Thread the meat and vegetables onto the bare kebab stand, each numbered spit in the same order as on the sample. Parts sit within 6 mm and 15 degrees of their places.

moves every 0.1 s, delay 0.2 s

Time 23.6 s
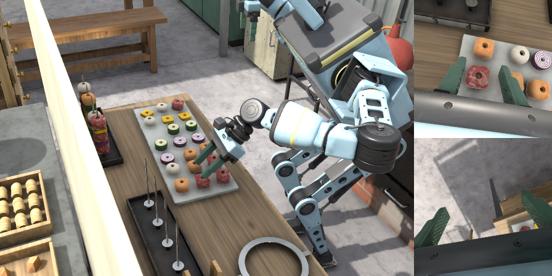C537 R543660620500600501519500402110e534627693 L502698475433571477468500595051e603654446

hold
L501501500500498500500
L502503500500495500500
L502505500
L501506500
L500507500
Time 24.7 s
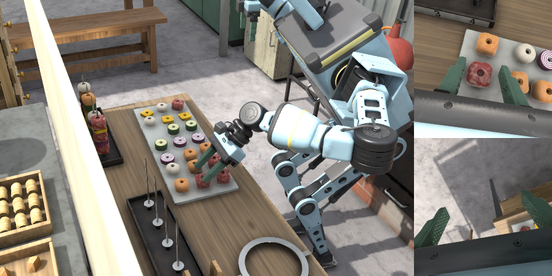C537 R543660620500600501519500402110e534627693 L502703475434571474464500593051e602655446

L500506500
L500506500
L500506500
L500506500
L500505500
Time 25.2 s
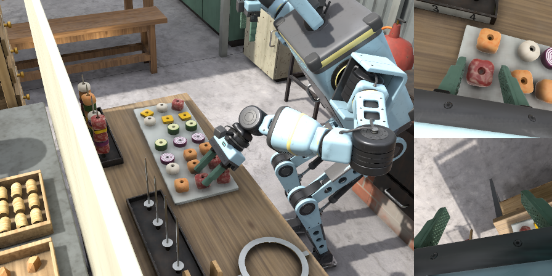C537 R543660620500600501519500402110e534627693 L502706475434571474464500593051e602656446

L500505500500500500497
L500506500e499499500
L500506500500500500497e499498500
L500505500
L500504500500500500497
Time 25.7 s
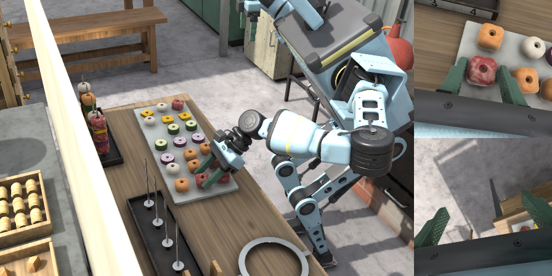C537 R543660620500600501519500402110e534627693 L502709475434571474464500593045e601656446

hold
L500500500500500500497
L500500500
L500500500500500500497
hold
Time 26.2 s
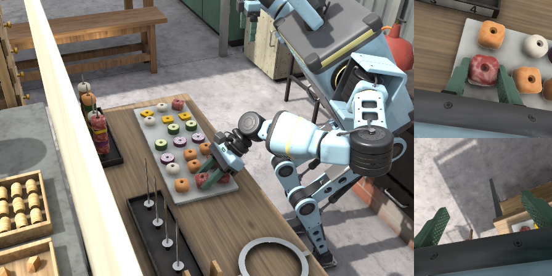C537 R543660620500600501519500402110e534627693 L502710475434571474464500593038e601657446

hold
L500495500
L500488499
L500474497
L500462493
L499459481500499500500
L498464466
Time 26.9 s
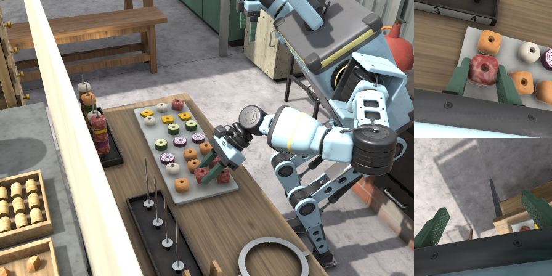C537 R543660620500600501519500402110e534627693 L502700473434571474464500593038e603654446

L497470454500499500500e516495498
L497474450e515497498
L498475449500499500500e511497499
L498476449
L497476449500499501500
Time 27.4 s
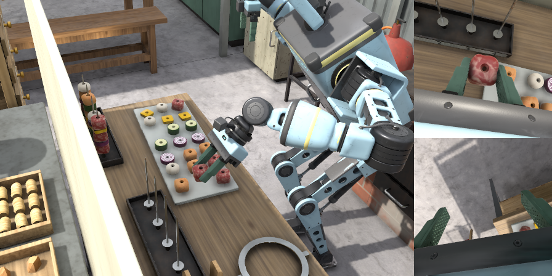C537 R543660620501600501519500402110e534627693 L501684450435571473462500592038e611652445

L497477449
L497477449499499500500
L497476450499499500500
L497477452e488490503
L498479455500499500500e486488504
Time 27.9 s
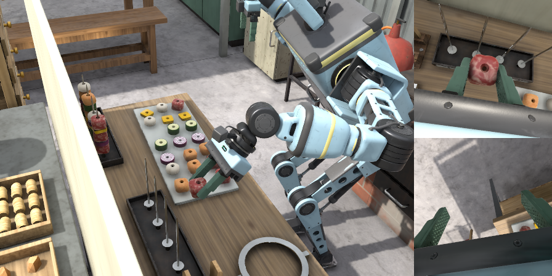C537 R543660620500600501519500402110e534627693 L499671423435571472461500592038e609651445

L498483465
L499489477
L499494488
hold
hold
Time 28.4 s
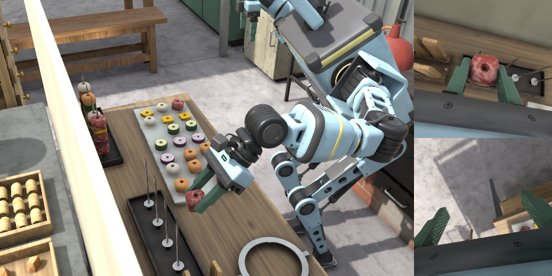C537 R543660620500600501519500402110e534627693 L498663407435571472460500592038e603646447

L490501495
L481502490
L477504490
L481505492
L489506495
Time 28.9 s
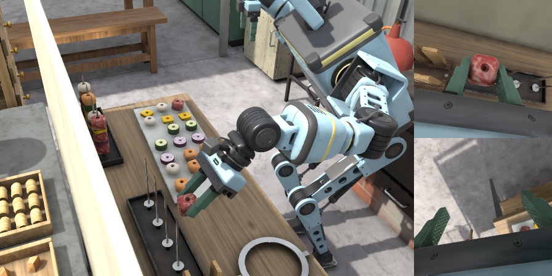C537 R543660620500600501519500402110e534627693 L492664403436571472460500592038e595645449

L495509497
L498512499
L499516500
L501525500
L501534500
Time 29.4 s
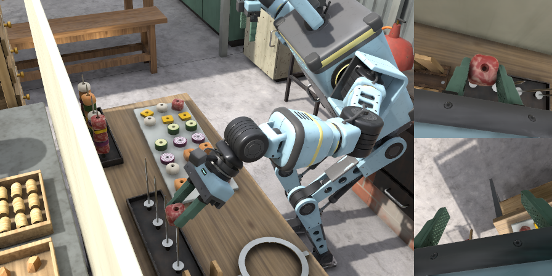C537 R543660620500600501519500402110e534627693 L489670402435571472460500592038e592647450

L500542499
L499546500
L500548500e504513497
L500546500
L500538500
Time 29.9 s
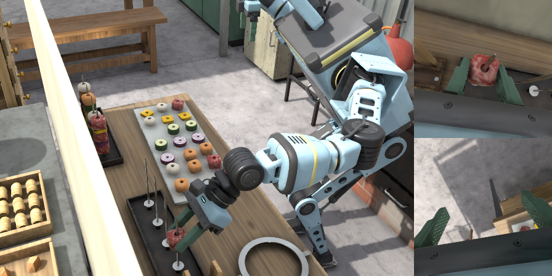C537 R543660620500600501519500402110e534627693 L489692402435571472460500592038e595655448

L500529500
L500516500
L500507500500500500513
hold
hold
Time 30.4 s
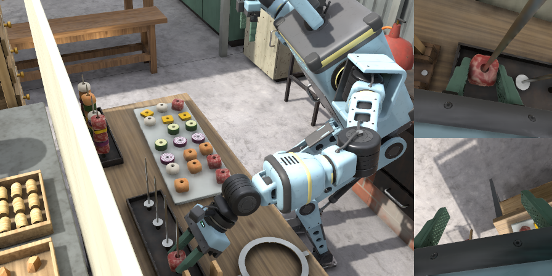C537 R543660620500600501519500402110e534627693 L489705402435571472460500592042e595659448

hold
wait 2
L506496503
L513491506
L524483512
L531477520
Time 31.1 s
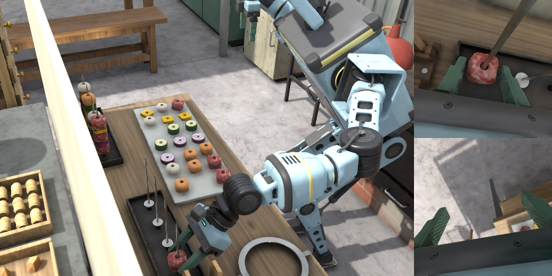C537 R543660620501600501519500402110e534627693 L490704403435571472460500592051e596659447

L525477533500501500500
L512481546500502500505
L500487554500502500500
L493491556500502500500
Re500500499 L490492557500503499500e491493501
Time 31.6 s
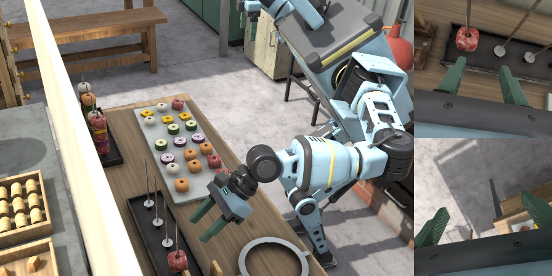C537 R543660620501600501519500402110e534627693 L501693422434570473462500592056e613657444

L490493557501503499500e487492502
L491492556501503500500e485492503
L491493556500503500500e481492504
L491494556500503500500e479491505
L490496557500503500500
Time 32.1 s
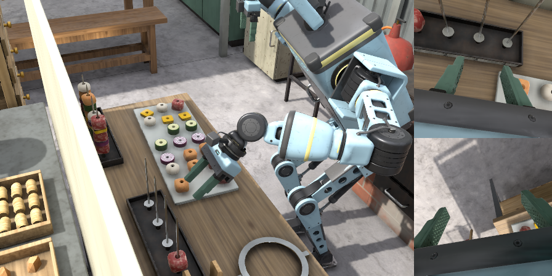C537 R543660620500600501519500402110e534627693 L496689452433571476466500594056e607653445

L490501557500503500500
L490506557500503500500
L491508556501503500500e467493513
L491509556501503499500e466491515
L500500500500500500500
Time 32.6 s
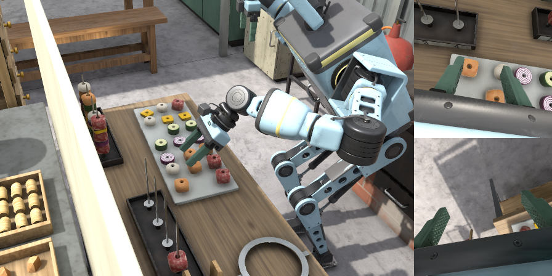C537 R543660620500600501519501402110e534627693 L491690483432571479471500596056e591650450

hold
hold
hold
hold
R499500501 L500500501
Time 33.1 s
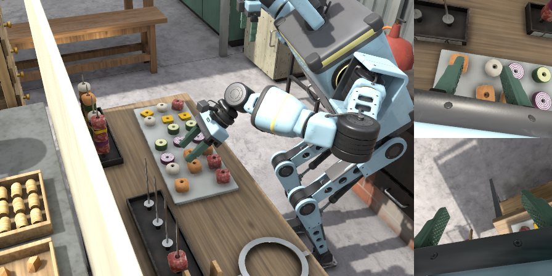C537 R543660620500600501519501402110e534627693 L491690483432571479471500596056e591650450

R495499505 L500500505
R488500512 L498499513
R478500522 L495499527
R472500528 L493499539
R475500525 L492502548500501499500e468492518
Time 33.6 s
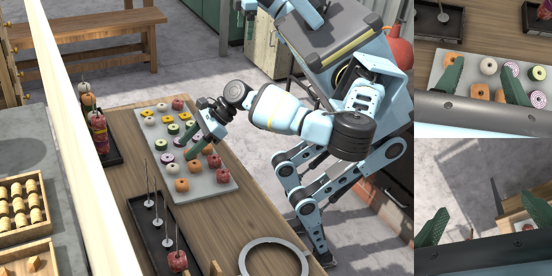C537 R538660625501600501519500402110e536630697 L490690489432570479471500596056e587649452

R484500517 L492505552500502499500e465493522
R492500508 L492511551500503500500e465498524
L492518548500503500500e467503524
L493526539500503500500e472508521
L495531528e480514515
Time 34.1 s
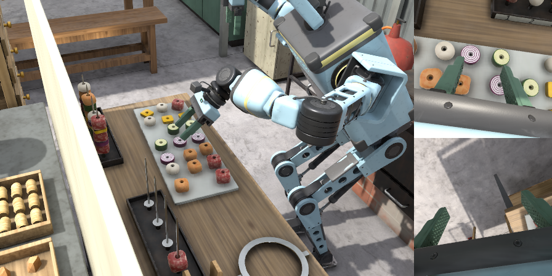C537 R530660633501600501519500402110e538635703 L486694515432571482475500597056e569647464

L498527514e488513509
L499518505e496508502
L500509501
hold
hold
